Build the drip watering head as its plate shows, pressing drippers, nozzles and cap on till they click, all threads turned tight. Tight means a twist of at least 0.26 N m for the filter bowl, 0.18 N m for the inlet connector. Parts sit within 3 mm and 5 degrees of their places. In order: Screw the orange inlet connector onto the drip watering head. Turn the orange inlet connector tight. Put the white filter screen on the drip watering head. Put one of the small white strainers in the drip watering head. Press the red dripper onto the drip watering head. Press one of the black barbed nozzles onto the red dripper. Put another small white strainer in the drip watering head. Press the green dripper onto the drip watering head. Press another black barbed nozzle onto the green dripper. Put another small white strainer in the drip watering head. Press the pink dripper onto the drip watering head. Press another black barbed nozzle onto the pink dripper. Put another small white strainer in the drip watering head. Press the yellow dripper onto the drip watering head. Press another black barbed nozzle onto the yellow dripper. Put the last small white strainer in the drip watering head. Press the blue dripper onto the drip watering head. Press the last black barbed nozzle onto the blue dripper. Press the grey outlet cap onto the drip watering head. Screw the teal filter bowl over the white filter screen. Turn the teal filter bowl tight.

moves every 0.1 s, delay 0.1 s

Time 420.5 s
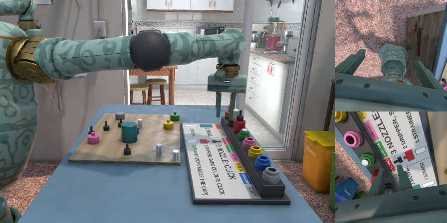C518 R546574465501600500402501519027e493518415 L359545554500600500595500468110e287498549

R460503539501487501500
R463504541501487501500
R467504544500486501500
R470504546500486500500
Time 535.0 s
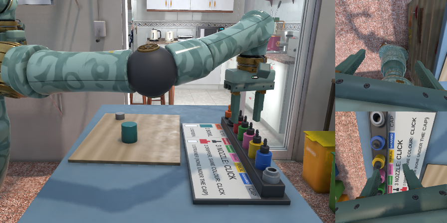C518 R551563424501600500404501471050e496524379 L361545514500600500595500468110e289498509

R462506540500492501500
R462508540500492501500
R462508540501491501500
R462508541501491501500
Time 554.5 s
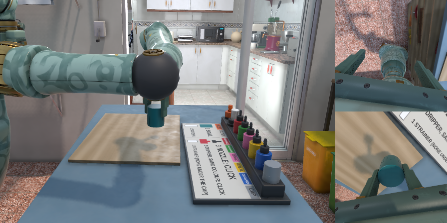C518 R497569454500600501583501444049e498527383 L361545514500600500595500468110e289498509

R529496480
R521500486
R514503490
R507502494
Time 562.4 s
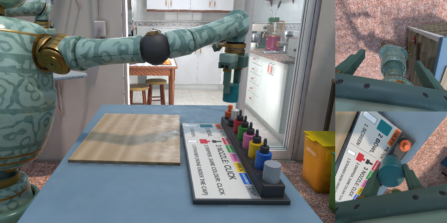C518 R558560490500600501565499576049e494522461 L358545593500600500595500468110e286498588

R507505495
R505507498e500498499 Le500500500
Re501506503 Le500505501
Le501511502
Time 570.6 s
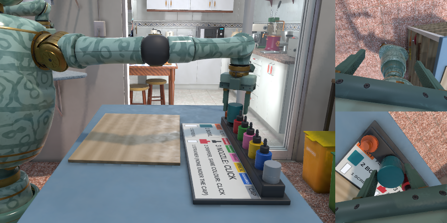C518 R562577487500600500593500464058e494522460 L358545593500600500595500468110e286497588

R500500500501445500500
R500500499500446500500
R499500500500446499500
R499499500500445499500
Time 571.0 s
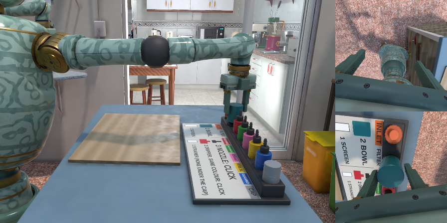C518 R562577487500600500590500543058e494524461 L358545593500600500595500468110e286498588

R500499500500453499500
R500500500500474500500
hold
hold
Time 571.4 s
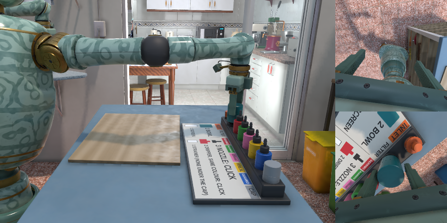C518 R562577487500600500548500588058e494523461 L358545593500600500595500468110e286498588

R499499499500500500487
hold
hold
hold
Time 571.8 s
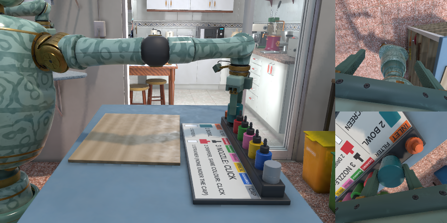C518 R562577487500600500548500588050e494523461 L358545593500600500595500468110e286498588

R500499500500509500500
R500499500500529500500
R500499500500547500500
R500499500500554501500
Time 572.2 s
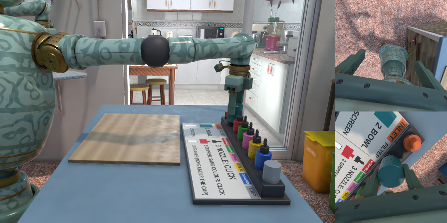C518 R562577487500600500563500578050e494523461 L358545593500600500595500468110e286498588

R500499500500555501500
R500499500500555501500
R499499500500555501500
R499499500500555502500
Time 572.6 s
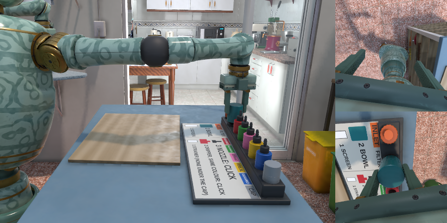C518 R562577487501600500600499510050e494523461 L358545593500600500595500468110e286498588

R499499500501555502500
R499499500501556502500
R499499500501555502500
R499499500501555502500
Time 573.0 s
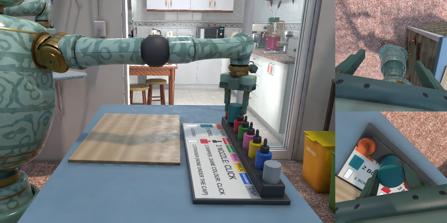C518 R562577487501600499576499435050e494523461 L358545593500600500595500468110e286498588

R499499500501555502500
R499499500502555501500
R499499500502555501500
R499499500502555501500
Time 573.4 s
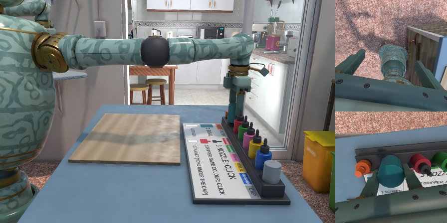C518 R562577487501600499506499400050e494523461 L358545593500600500595500468110e286498588

R499499500502556501500
R499499500502556501500
R499499500502555501500
R499499500502554501500
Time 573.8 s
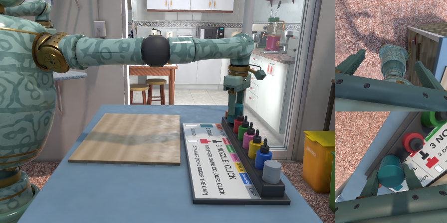C518 R562577487501600499432499427050e494523461 L358545593500600500595500468110e286498588

R499499500502555501500
R499499499501555501500
R499499499501555501500
R499499499501555501500
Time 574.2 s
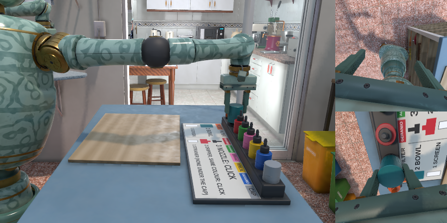C518 R562577487500600499400500498050e494524461 L358545593500600500595500468110e286498588

R498499499501555501500
R498499499501555501500
R498499499501555501500
R498499499501555501500
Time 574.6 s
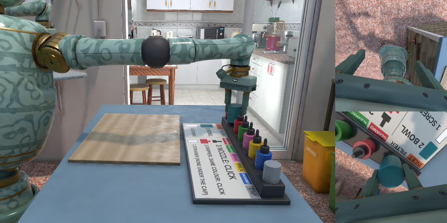C518 R562577487501600499430501571050e494523461 L358545593500600500595500468110e286498588

R498499499501547501500
R498499499501526501500
hold
hold
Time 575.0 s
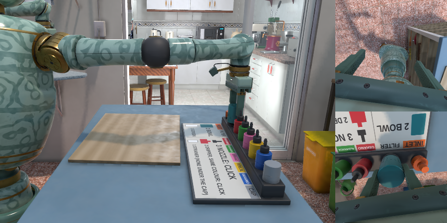C518 R562578487501600499484501599050e494524461 L358545593500600500595500468110e286498588

R499499499500500500500
hold
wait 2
R499499499500499500510
R499499499500499500509
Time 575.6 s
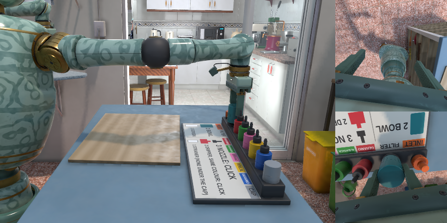C518 R562578487501600499486501599050e494524461 L358545593500600500595500468110e286498588

hold
R499499500501486501500
R499500500501464501500
R499500500501450500500
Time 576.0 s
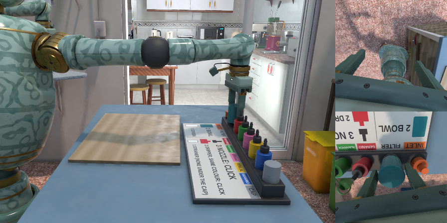C518 R562577487500600500471500596059e494524461 L358545593500600500595500468110e286498588

R499499500501446499500
R499499499500445499500
R500499499500444499500
R500500500500445499500
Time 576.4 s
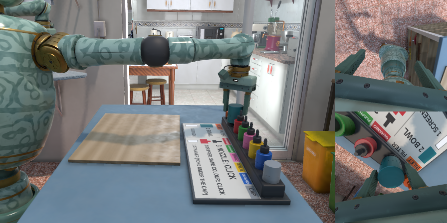C518 R562577487500600500411500546059e494523461 L358545593500600500595500468110e286498588

R500500500500445499500
R499499500500445499500
R499499500500445499500
R500499500500445499500
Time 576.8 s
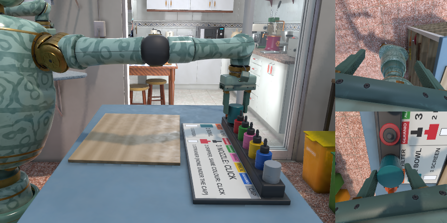C518 R562577487500600500405500468059e494522461 L358545593500600500595500468110e286498588

R500499500500445499500
R500500499500445499500e501503500
R500499499500445499500
R500500500500445499500
